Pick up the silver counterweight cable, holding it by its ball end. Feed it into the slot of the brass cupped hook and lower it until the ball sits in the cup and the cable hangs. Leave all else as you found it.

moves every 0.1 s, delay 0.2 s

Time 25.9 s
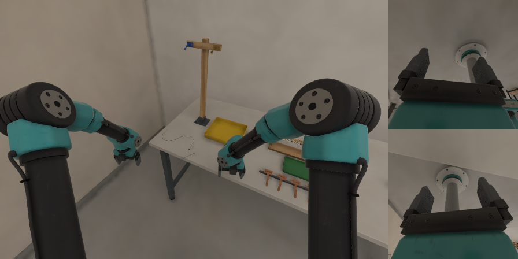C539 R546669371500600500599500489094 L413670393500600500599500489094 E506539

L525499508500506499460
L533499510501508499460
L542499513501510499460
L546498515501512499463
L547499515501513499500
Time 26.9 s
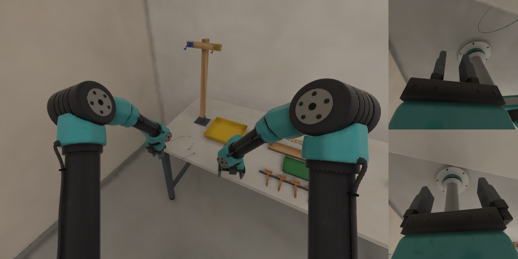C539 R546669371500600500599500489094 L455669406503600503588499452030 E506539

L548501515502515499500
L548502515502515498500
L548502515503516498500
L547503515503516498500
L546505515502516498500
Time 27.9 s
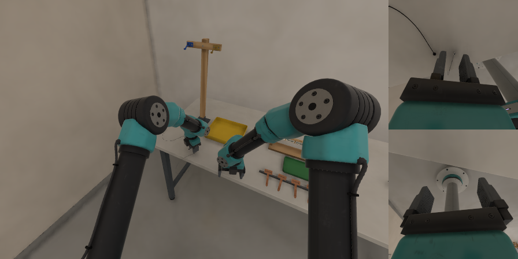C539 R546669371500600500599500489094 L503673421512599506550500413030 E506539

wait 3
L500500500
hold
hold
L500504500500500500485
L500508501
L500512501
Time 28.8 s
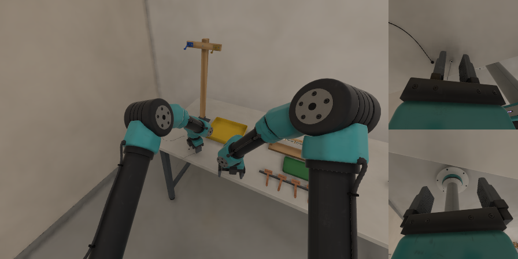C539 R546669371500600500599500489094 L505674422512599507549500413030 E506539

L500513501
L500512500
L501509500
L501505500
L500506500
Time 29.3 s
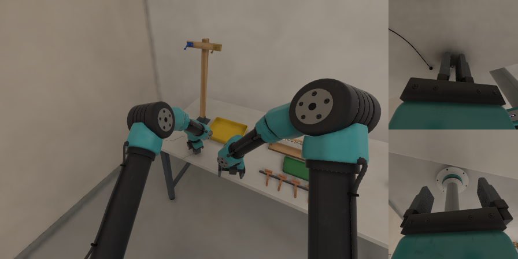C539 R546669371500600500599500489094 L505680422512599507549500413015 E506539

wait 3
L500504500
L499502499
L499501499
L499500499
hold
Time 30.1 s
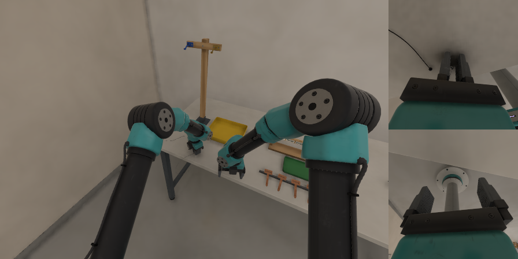C539 R546669371500600500599500489094 L505680422512599507549500413015 E506539

L499499500
L499499500500500500497
L500500500
hold
L500500500500500500497
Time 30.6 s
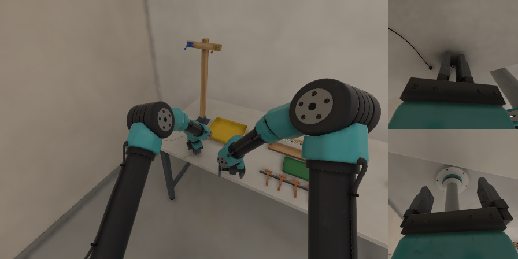C539 R546669371500600500599500489094 L504680422512599507549500413012 E506539

hold
L500500500500500500497
hold
hold
hold
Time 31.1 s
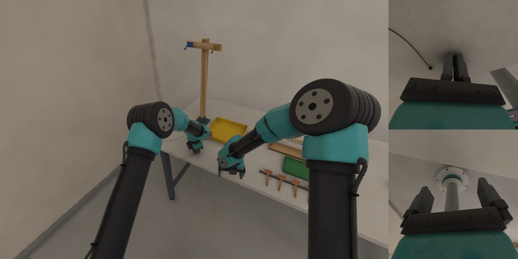C539 R546669371500600500599500489094 L504680422512599507549500413006 E506539

hold
L497498494499500500500
L493495486498500501500
L487491477497501501500
L483487469496502501500
L479482464495502502500
L479476462
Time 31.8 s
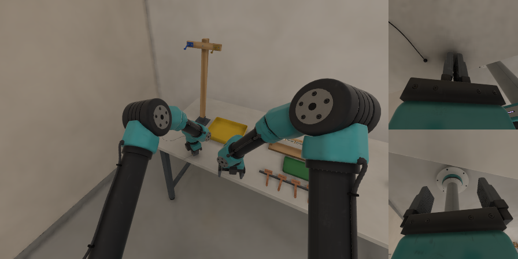C539 R546669371500600500599500489094 L500677414511599503548497412006 E506539

L481467467501501499500
L486461477506500496500
L492458488509497493500
L497458498511494492500
L501460506512492491500
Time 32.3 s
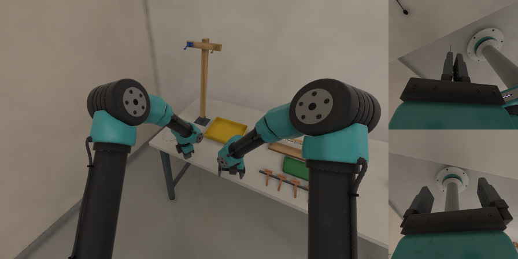C539 R546669371500600500599500489094 L491660398514599506547499412006 E506539

L504461511512492490500
L505463514512493489500
L506463516512493489500
L507463518511493488500
L509461520511493488500
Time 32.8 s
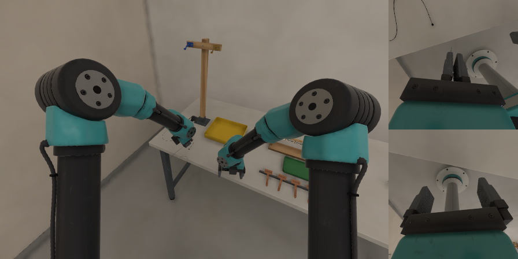C539 R546669371500600500599500489094 L492639402529590531560508420006 E506539

L509462521510494488500
L510461523511495487500
L511461526511495486500
L511460527511495486500
L511460527510496487500
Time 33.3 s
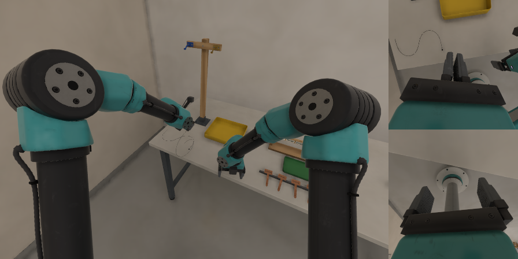C539 R546669371500600500599500489094 L497617414544573552571508430006 E506539

L511461527509497487500
L511460529510498486500
L512459530511498486500
L513457531511498486500
L513458532511499486500
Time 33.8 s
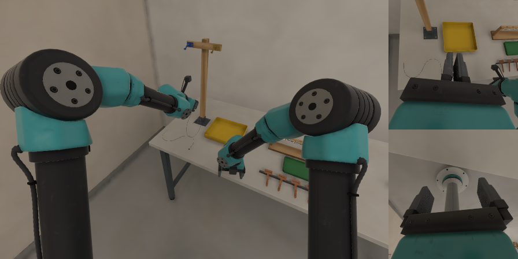C539 R546669371500600500599500489094 L504595430555549568577502436006 E506539

L513458532511500486500
L513458532511500487500
L513459532512500488500
L514459531513501489500
L513460530514501491500
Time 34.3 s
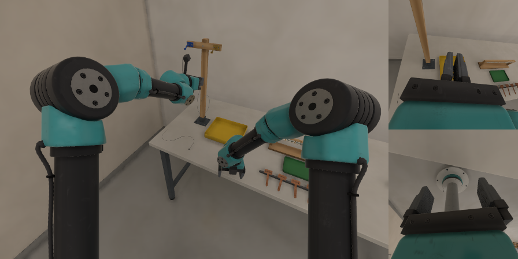C539 R546669371500600500599500489094 L511571447563519575577495436006 E506539

L513461528515501493500
L511469522513501495500
L508477516510500496500
L505486510507500498500
L503493505504500499500
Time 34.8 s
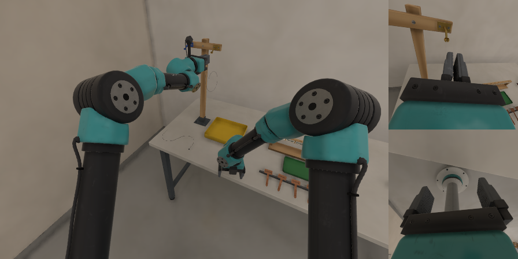C539 R546669371500600500599500489094 L518551461566491575575500434006 E506539

L500497503
L500499501
hold
hold
hold
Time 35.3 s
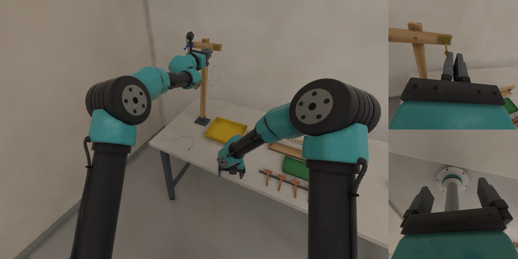C539 R546669371500600500599500489094 L519548463565486574575503434006 E506539

hold
L501498502500499500500
L502495505
L503492508500498500500
L503492510
L504492510501497500500
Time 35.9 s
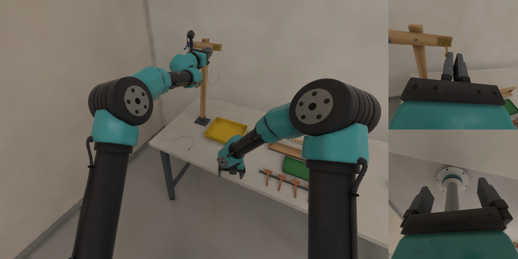C539 R546669371500600500599500489094 L519546465564486576576503436006 E506539

L503493511501497500500
L504495508500497500500
L502497506
L502498502500499500500
hold
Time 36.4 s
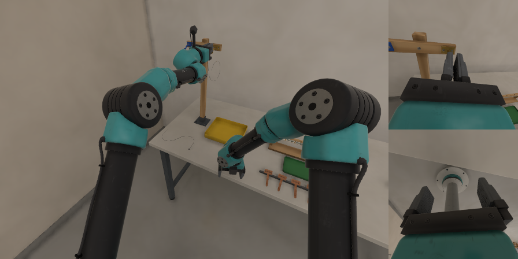C539 R546669371500600500599500489094 L521542470561486578579503439006 E506539

hold
hold
L500500500
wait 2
L500500502
L501500503500499500500
L502501504
L503500503500499500500
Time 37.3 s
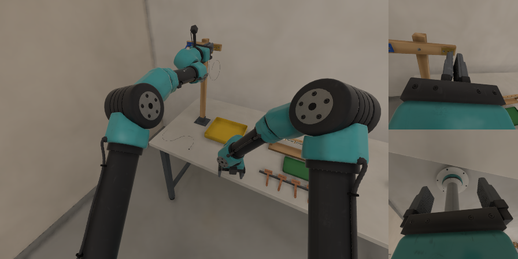C539 R546669371500600500599500489094 L521543471560486579580503440006 E506539

L502501504
L502500504
L501503504500499500500
L501503502
L501503501
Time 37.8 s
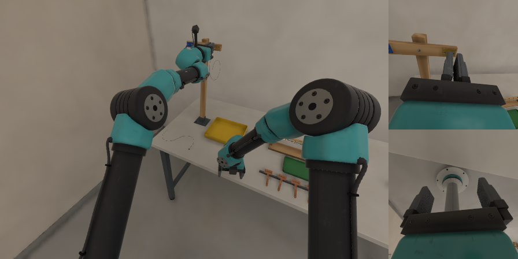C539 R546669371500600500599500489094 L522543473559486580581503441006 E506539

L500503501
L500502500500501500500
hold
hold
L500501501500500500518
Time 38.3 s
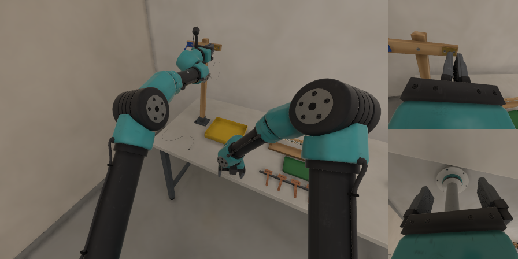C539 R546669371500600500599500489094 L523544473559486579580503441006 E506539

hold
hold
hold
hold
hold
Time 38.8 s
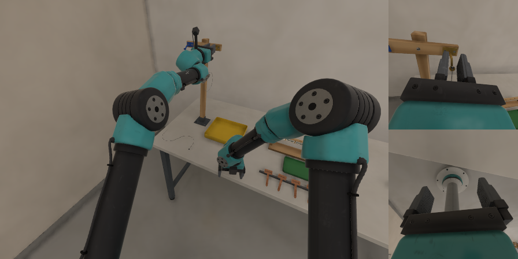C539 R546669371500600500599500489094 L523545473559486579580503441024 E506539

hold
hold
hold
hold
L498500495500501500526
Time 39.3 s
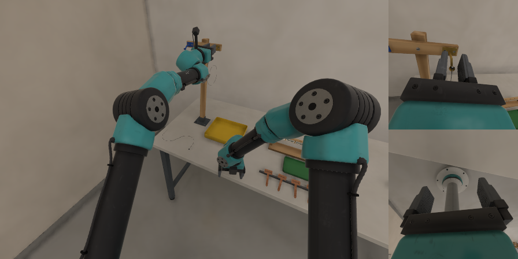C539 R546669371500600500599500489094 L523544473559486579580503441024 E506539

L494499489500502500500
L490499482500503500500
L487503476500505500500
L485505473500505500500
L484509472500505500500
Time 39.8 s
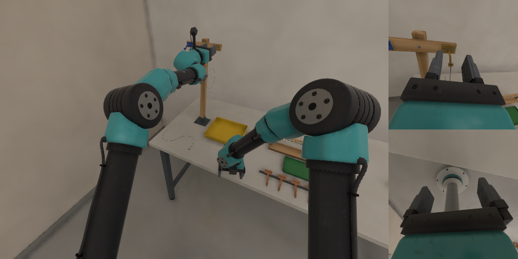C539 R546669371500600500599500489094 L520544467562486577578503438050 E506539

L484513472500505500500
L486516475499505501500
L490516479500504501500
L491515484500503500500
L495511491
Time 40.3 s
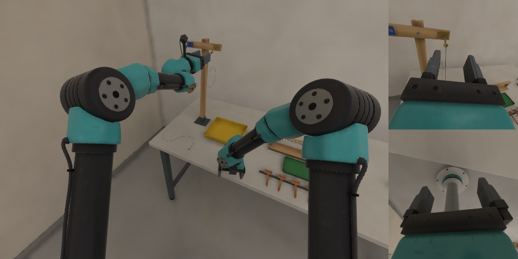C539 R546669371500600500599500489094 L512551453569486571572503431050 E506539

L497506496500501500500
hold
L500501500
hold
L500500500
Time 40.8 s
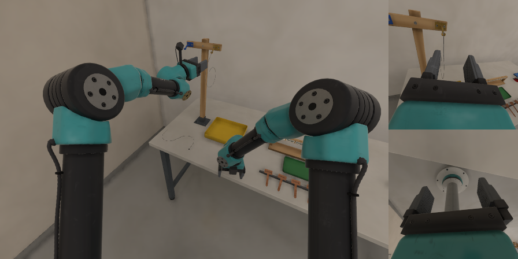C539 R546669371500600500599500489094 L509555449570486570571503430050 E506539

hold
hold
hold
hold
hold
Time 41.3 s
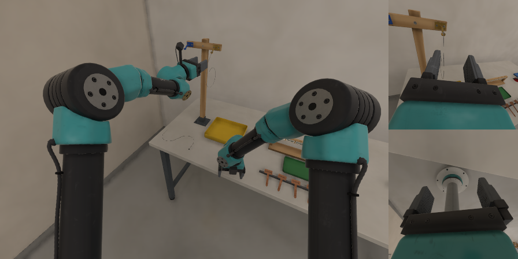C539 R546669371500600500599500489094 L510555449570486570571503429050 E506539

hold
hold
hold
hold
hold
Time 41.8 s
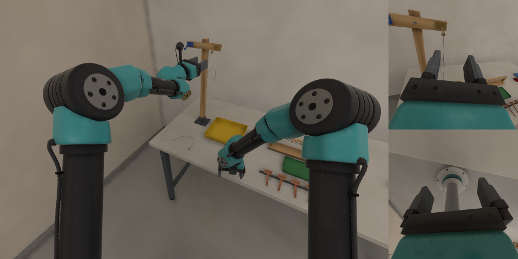C539 R546669371500600500599500489094 L509555449570486570571503429050 E506539

done
